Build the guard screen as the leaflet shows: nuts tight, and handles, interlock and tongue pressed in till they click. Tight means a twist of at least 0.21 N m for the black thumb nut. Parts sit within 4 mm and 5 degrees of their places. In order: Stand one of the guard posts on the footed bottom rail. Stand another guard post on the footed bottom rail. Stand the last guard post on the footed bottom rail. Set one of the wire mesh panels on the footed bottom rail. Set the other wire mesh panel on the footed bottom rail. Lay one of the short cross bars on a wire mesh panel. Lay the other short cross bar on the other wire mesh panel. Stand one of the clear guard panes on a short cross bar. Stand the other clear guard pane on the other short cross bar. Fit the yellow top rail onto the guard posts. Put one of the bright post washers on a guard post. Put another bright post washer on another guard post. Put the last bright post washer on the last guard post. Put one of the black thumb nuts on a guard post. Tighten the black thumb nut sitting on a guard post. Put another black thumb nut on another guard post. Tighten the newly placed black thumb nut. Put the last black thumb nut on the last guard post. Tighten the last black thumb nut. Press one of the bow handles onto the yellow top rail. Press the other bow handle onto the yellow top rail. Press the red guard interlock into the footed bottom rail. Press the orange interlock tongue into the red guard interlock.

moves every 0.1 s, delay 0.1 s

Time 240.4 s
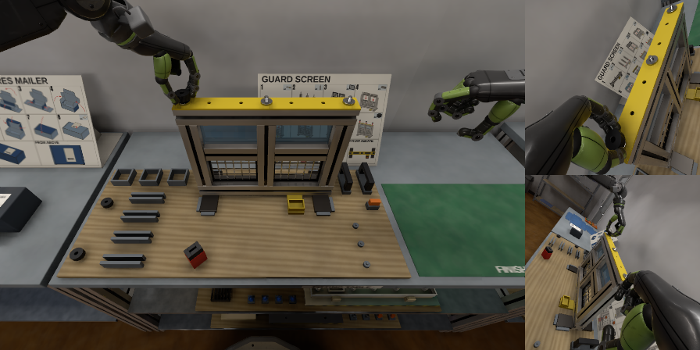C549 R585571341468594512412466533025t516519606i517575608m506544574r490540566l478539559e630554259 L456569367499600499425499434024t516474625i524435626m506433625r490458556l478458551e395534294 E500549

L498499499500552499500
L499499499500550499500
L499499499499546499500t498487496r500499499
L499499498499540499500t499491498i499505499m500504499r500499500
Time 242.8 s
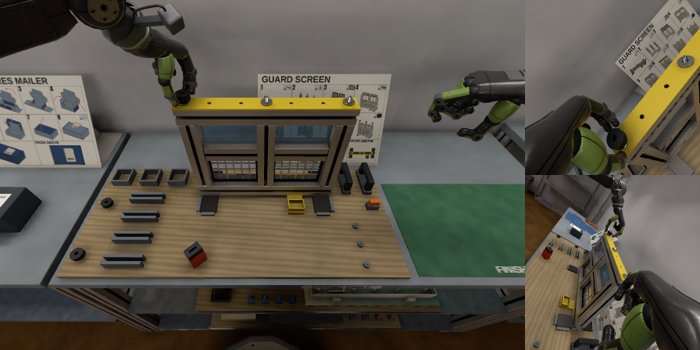C549 R585571341468594512412466533025t516519606i517575608m506544574r490540566l478539559e630554259 L456569368500600499485499401037t515479624i524427626m506427626r490460566l478461560e397523292 E500549

L500499499500451500500
L500498499500451500500
L500499498500450500500t500491500i500507500m500506500e544488519
L499500498499450500500t500490500
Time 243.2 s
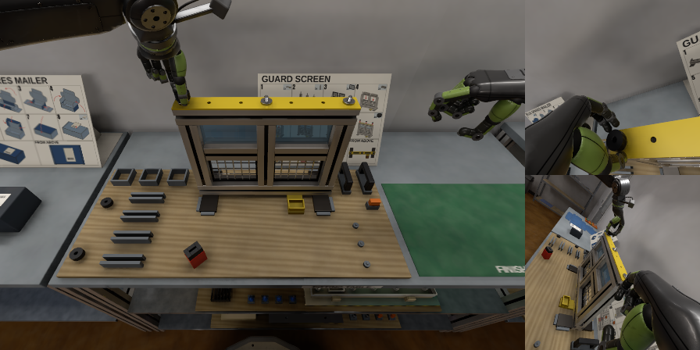C549 R585570341468594512412466533025t516519606i517575608m506544574r490540566l478539559e630554260 L456569368500600500546500411037t515479624i524427626m506427626r490460566l478461560e407517296 E500549

L499499498499458500500t501500500i500507500m500506500
L499500498499477500500t501504500i500502500m500506500
Lt502494499i499503499m500502499
Lt501487498i499505498m500503498r500500498l500499498
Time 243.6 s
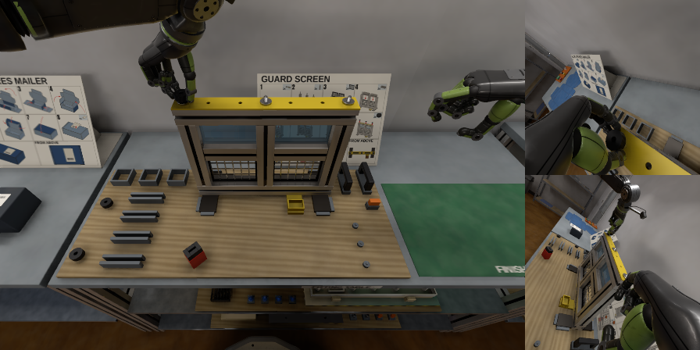C549 R585571341468594512412466533025t516519606i517575608m506544574r490540566l478539559e629554259 L455569368500600500587500451028t515478625i524434626m506434626r490460566l478461560e421516302 E500549

L499499498500500500500t501489498i499504499r500500497l501500497
Lt500490498m500503499l501499497
L499499499500507500500t500490498i499505499m500504499r500500497l501499497
L498499499500526500500r500500497e479498491
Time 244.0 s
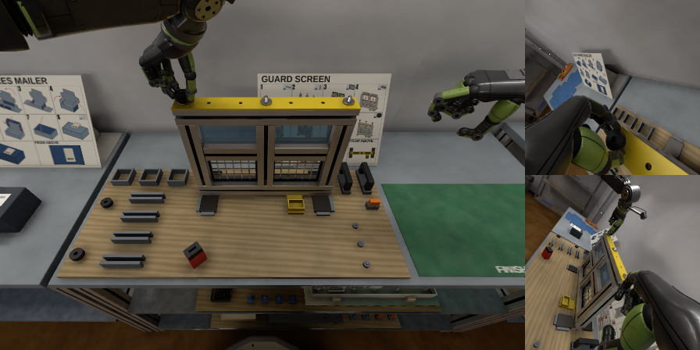C549 R585571341468594512412466533025t516519606i517575608m506544574r490540566l478539559e629554259 L456569368500600500586500450025t515475625i524435626m506434625r490460563l479460557e421516302 E500549

L498499499500543500500l500500498
L498499499500549500500r500500497l500500498
L498500499500550500500t500488497i499506498m500504498l500500498e461512484
L498500499500550499500t500487497m500505498r500499497l500499498
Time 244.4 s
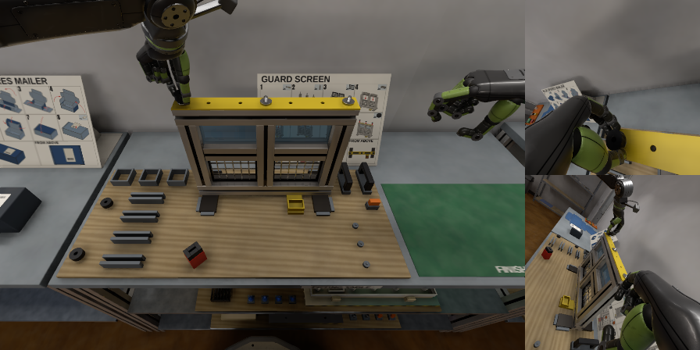C549 R585571341468594512412466533025t516519606i517575608m506544574r490540566l478539559e630554259 L456569368500600499550499413025t516475625i524435626m506435625r490460560l479460554e408517297 E500549

L499499499500549499500t499486496l500499498
L498499499500549499500i499507498e476520491
L498499499500548499500r500499499l500499499
L499499499500547499500
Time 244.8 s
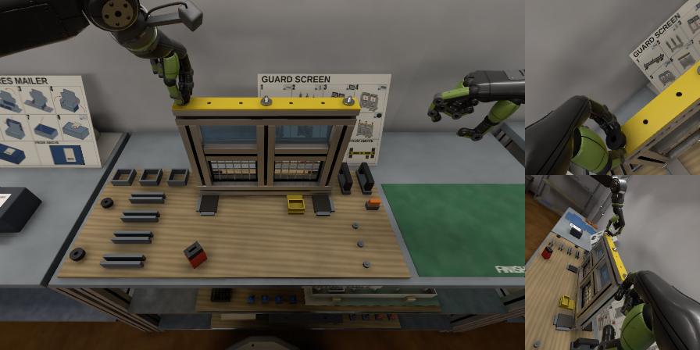C549 R585571341468594512412466533025t516519606i517575608m506544574r490540566l478539559e630554259 L456569367499600499479499402024t517474624i524434625m506435625r490459557l478459552e395524291 E500549

L499499499501543499500t498491498i500506499m500504499e498528509
L499499499501527499500t499497500i500502500m500501500
L498499499500510499500t499501500i500499500m500499500r500501500l500501500
Lt498503500i499497500m500496500
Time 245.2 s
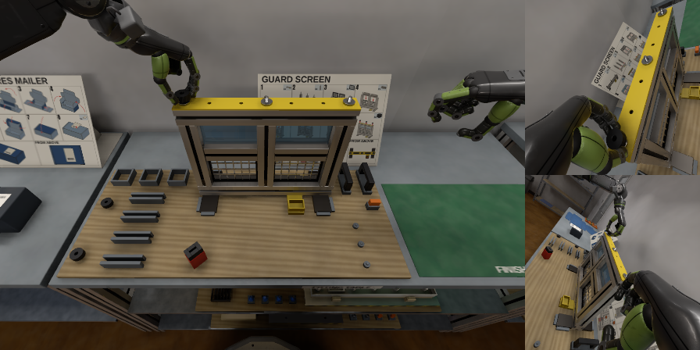C549 R585571341468594512412466533025t516519606i517575608m506544574r490540566l478539559e630554259 L456569368500600500430500429025t519474624i524434626m506435625r490458556l478458551e393533293 E500549

Lt498505500i500495500m500494500
Lt498505500i500494500m500493500r500502503l500500503
L499499499t498502500i500496500m500496500r500501506l501501503
Ll501503504
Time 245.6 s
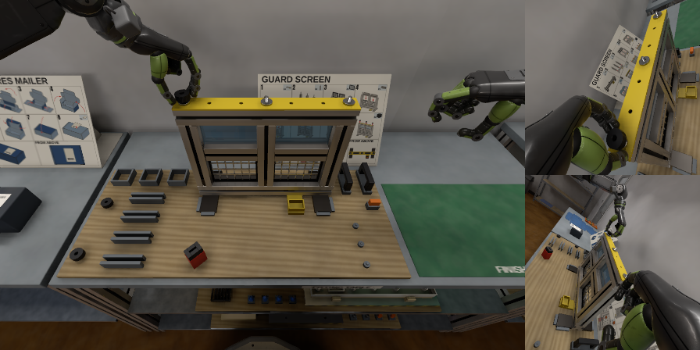C549 R585571341468594512412466533025t516519606i517575608m506544574r490540566l478539559e630554259 L456569367500600499429499430035t517479625i524429626m506429625r491460557l478459552e393534293 E500549

L499499499500497500500r500500503l501501505
L499499499500481500500r500500502l500501504
L499499499500463500500r500500502
L499499498500454500500r500500502l500500502
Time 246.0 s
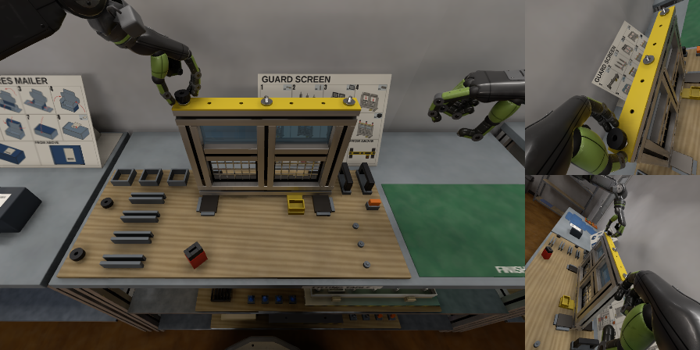C549 R585571341468594512412466533025t516519606i517575608m506544574r490540566l478539559e630554259 L456569367500600499444499417037t515479625i523427626m506427625r491460563l479461558e393531291 E500549

L500498498501453500500r500500502
L500499499501453500500
L500499500500453500500t500494500i500506500m500506500r499499501e528479512
L500499499500453501500m500510500
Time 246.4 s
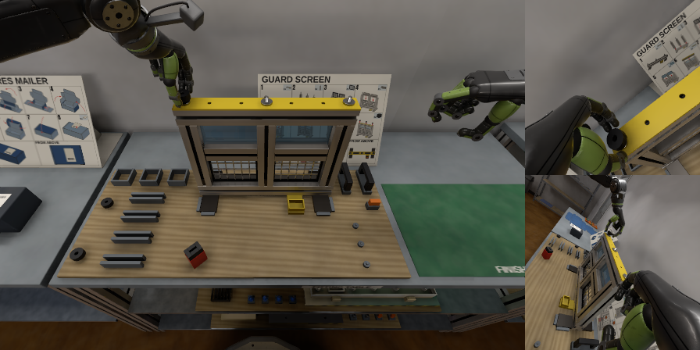C549 R585571341468594512412466533025t516519606i517575608m506544574r490540566l478539559e630554260 L456569368500600500501500400037t515479625i523427626m506427625r491460565l478461560e397525293 E500549

L499498499500456501500i500506500m500505500
L499499499500472500500t500501500i500507500m500505500
Lt501495499i500502499m500501499
Lt502489498i500503499m500503499r500500498l501500498
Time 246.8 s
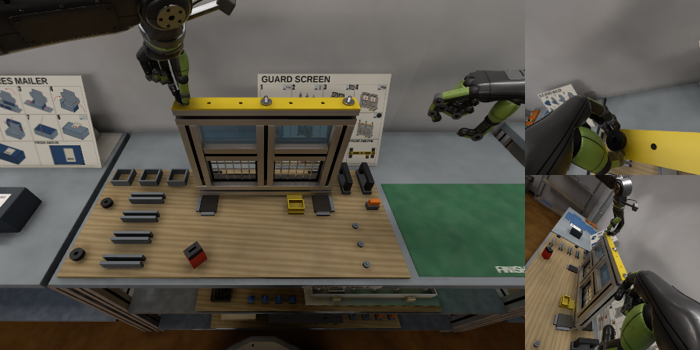C549 R585571341468594512412466533025t516519606i517575608m506544574r490540566l478539559e629554259 L456569368500600500556500417027t514477625i524435626m506435626r490460566l478461560e409519298 E500549

Lt503484496i499504498m500504498r500500497
L499499498500502500500t503481495i499507498m500506497l501500497
L499499499500512500500t503472491i498512496m499512495r500500497
L499499500500524500500t504467488i498516495m499515494r500500497l501500497e483504492
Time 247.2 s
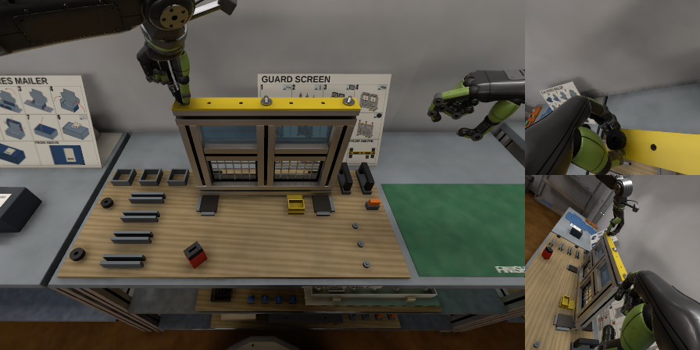C549 R585571341468594512412466533025t516519606i517575608m506544574r490540566l478539559e630554259 L456569367500600500554500416025t515474624i524434625m507435625r490460563l479461557e408520298 E500549

L498499499500530500500
L498499499500530500500t501470489m500513495r500499497l500500498
L500499499500530500500t498468487i498518494m500514494l500500498
L500499499500531499500r500499497l500500498
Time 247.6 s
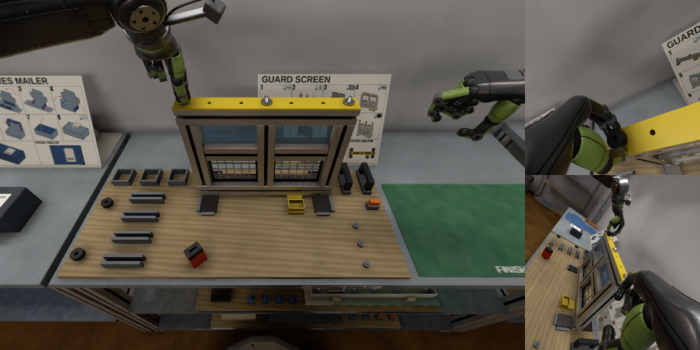C549 R585571341468594512412466533025t516519606i517575608m506544574r490540566l478539559e630554260 L456569368499600499520499402022t521473624i524434625m506437624r490460560l479461555e401522295 E500549

L500499499500531499500t496468487l500499498e485511493
L500499499500529500500t495468487i497518494r500499498
L501499499501519500500
Lt493468487m500512495r500499499l500499499
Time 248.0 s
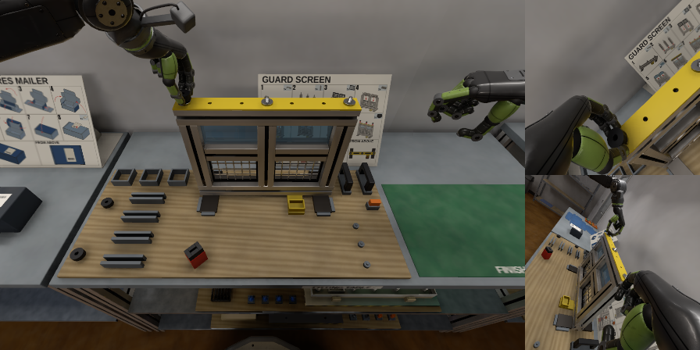C549 R585571341468594512412466533025t516519606i517575608m506544574r490540566l478539559e630554259 L456569368499600499473499404022t522473624i524434625m506438624r490458557l478460552e394528291 E500549

hold
Lt491468487r500499499l500499499
L501499498500502500500
L501499498500511500500t490468487
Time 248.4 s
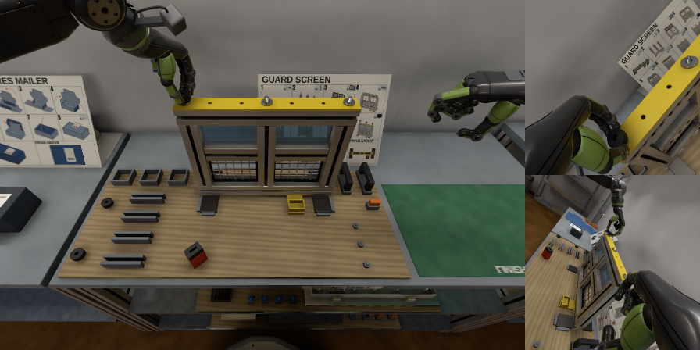C549 R585571341468594512412466533025t516519606i517575608m506544574r490540566l478539559e630554259 L456569368500600500470500405022t522473624i524434625m506438624r490457556l478458551e394528291 E500549

L501499498500520500500
L500498499500516500500t489468486
hold
hold
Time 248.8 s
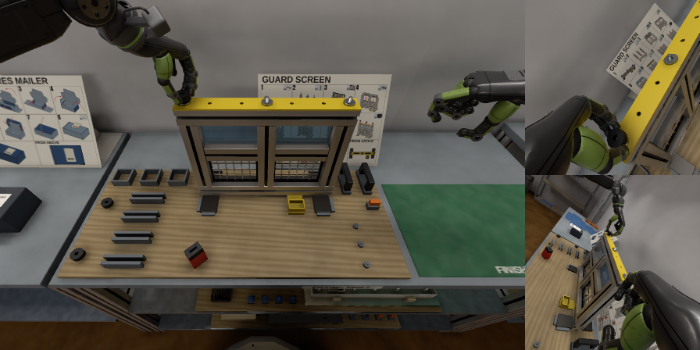C549 R585571341468594512412466533025t516519606i517575608m506544574r490540566l478539559e630554259 L456569368500600500453500412022t521473624i524434625m506438624r490457556l478458551e393531291 E500549

Lt488468486
Lt495475491i499513496m500509496
Lt496491498i500505499m500503499
Lt500501500i500499500m500499500
L501499498t499503500i499497500m500497500
Lt499504500i499495500m500495500
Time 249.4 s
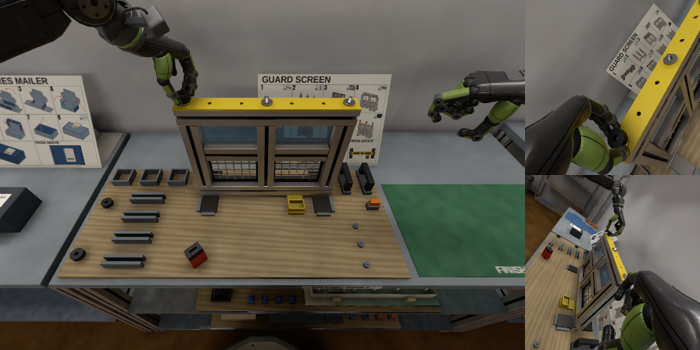C549 R585571341468594512412466533025t516519606i517575608m506544574r490540566l478539559e630554259 L456569368500600500453500412024t522474624i524433626m506437625r490457556l478458551e393531291 E500549

Lt496507500i500492500m501490500r500500503l501501504
Lt494505500i500496500m501490500r500501504l500501503
L498499499t495502500m501494501r500502507l501502506
L498497499t497502500i500498500m500497501r500501504l500501503
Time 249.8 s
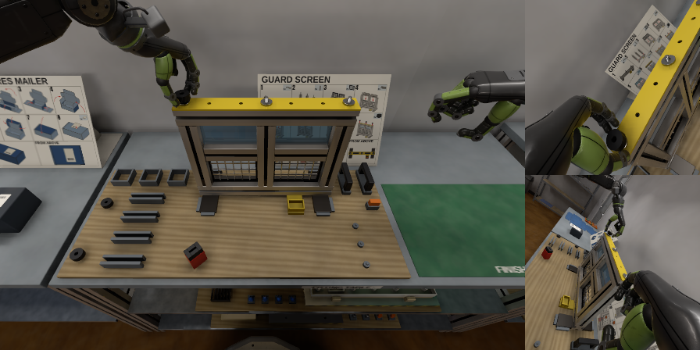C549 R585571341468594512412466533025t516519606i517575608m506544574r490540566l478539559e630554259 L456569367500600500452500412039t519480624i524426626m506427625r490458558l478459554e393531291 E500549

L496485498m500499500r499500504l500500503
L492473497r500500502l500500502
L476479494500499500500r500500502l501501502e492494490
L459494492t499500500r500500502l501500501e481502481
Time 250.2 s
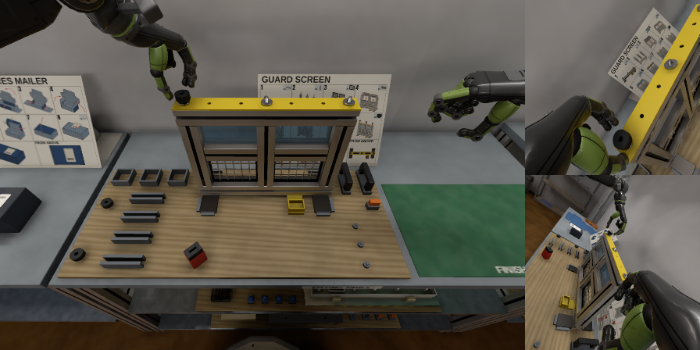C549 R585571341468594512412466533025t516519606i517575608m506544574r490540566l478539559e630554259 L454562367500600500452500412043t516482624i524424626m506424625r490459564l478460558e391528289 E500549

L452510491l501500501
L453522491500499500500r500501501l500500501
L458530492
L463534492500499500500
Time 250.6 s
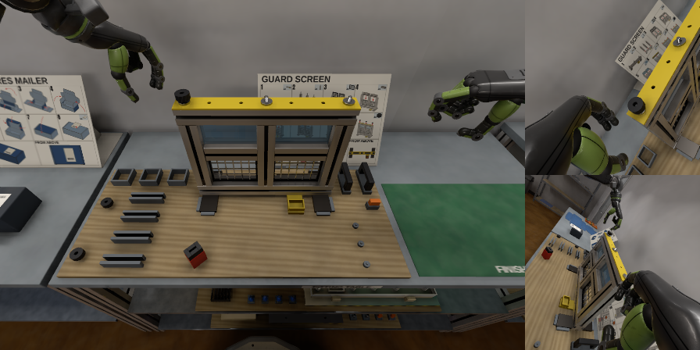C549 R585570341468594512412466533025t516519606i517575608m506544574r490540566l478539559e630554260 L435568364500600500454500411043t515482624i524424626m506424625r490459566l479461560e381535280 E500549

L466537493
L467538493500499500500
L468539493e489513484
L469540493500499500500
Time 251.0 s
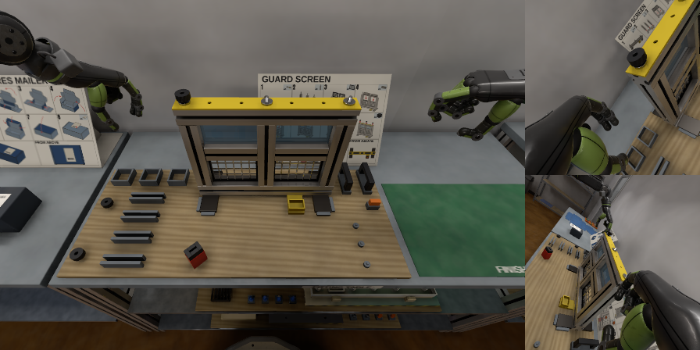C549 R585571341468594512412466533025t516519606i517575608m506544574r490540566l478539559e630554260 L420584361500600500455500411043t515482624i524424626m506424625r490460566l479461560e375543271 E500549

L469540493
L469541493500499500500
L469540494
L469539494500498500500
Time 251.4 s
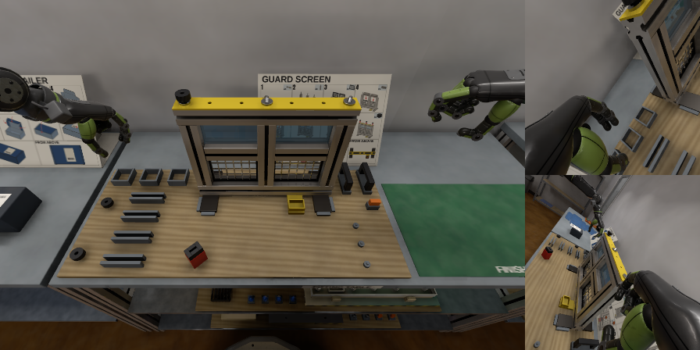C549 R585571341468594512412466533025t516519606i517575608m506544574r490540566l478539559e630554260 L407602358500600500456499410043t515482624i524424626m506424625r490460566l479461560e372549265 E500549

L469539493
L468539493
L468538493
L469538494501499500500e500508500
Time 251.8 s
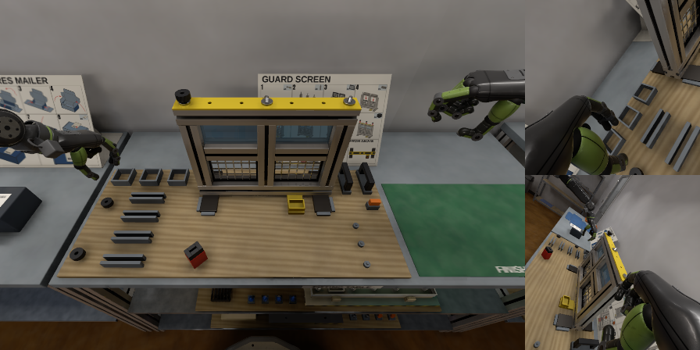C549 R585571341468594512412466533025t516519606i517575608m506544574r490540566l478539559e630554260 L395618356500600499457499410043t515482624i524424626m506424625r490460566l479461560e371553263 E500549

L474535495
L481531496500499501500
L489526496500499501500
L496520498
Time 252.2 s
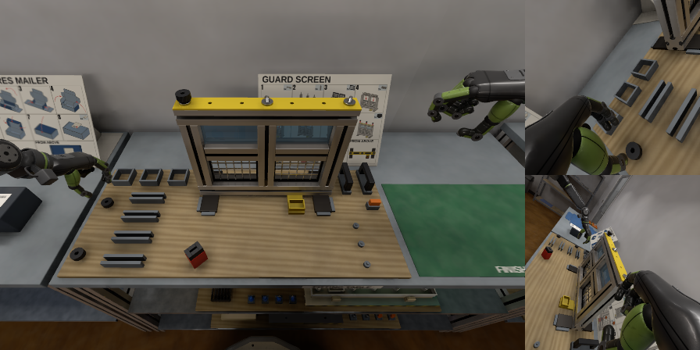C549 R585571341468594512412466533025t516519606i517575608m506544574r490540566l478539559e630554260 L383635353499600499458499409043t515482624i524424626m506424625r490460566l479461560e371558264 E500549

L499510499
hold
L500499499
hold
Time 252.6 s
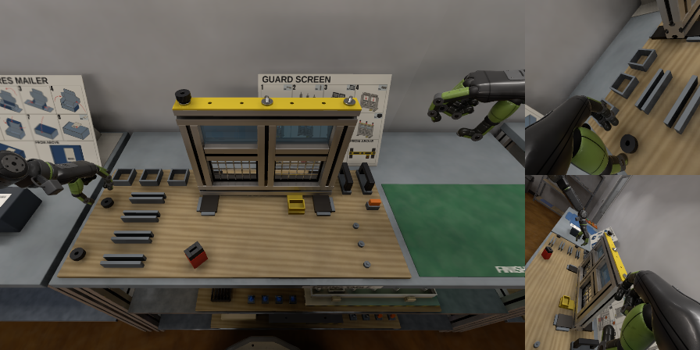C549 R585571341468594512412466533025t516519606i517575608m506544574r490540566l478539559e630554260 L382639353499600500459499409043t515482624i524424626m506424625r490460566l479461560e372559264 E500549

L500500499
L501509499
L501519499
L501522499
L500519499
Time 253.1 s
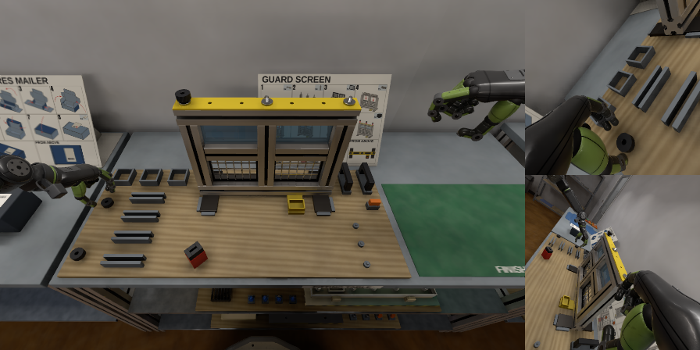C549 R585571341468594512412466533025t516519606i517575608m506544574r490540566l478539559e630554260 L382643353499600500459499409043t515482624i524424626m506424625r490460566l479461560e372561266 E500549

L500514499
L500509499
L500505499
L500501499
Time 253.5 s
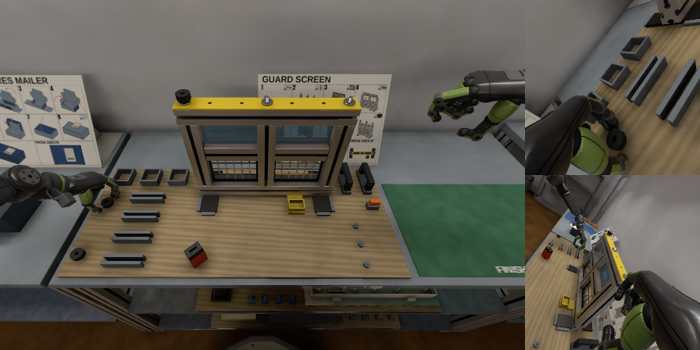C549 R585571341468594512412466533025t516519606i517575608m506544574r490540566l478539559e630554260 L382651353499600500459499409043t515482624i524424626m506424625r490460566l479461560e374565267 E500549

hold
Lt500494500i500507500m500505500
Lt500488500i500512500m500511500
Lt500497500i500504500m500502501
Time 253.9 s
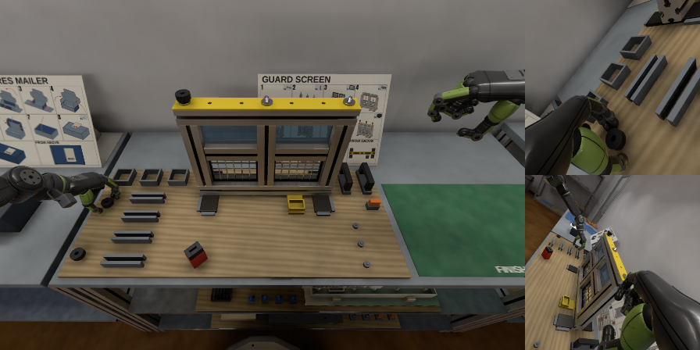C549 R585571341468594512412466533025t516519606i517575608m506544574r490540566l478539559e630554260 L382651353499600500459499409034t515479625i524429626m506429625r490460566l479461560e374565268 E500549

Lt500493499i500504499m500502500r500500499l500500499
Lt501488497i499505498m500504498r500500497l501500497
Lt501485497i499507499m500507498
Lr500500497l501499497
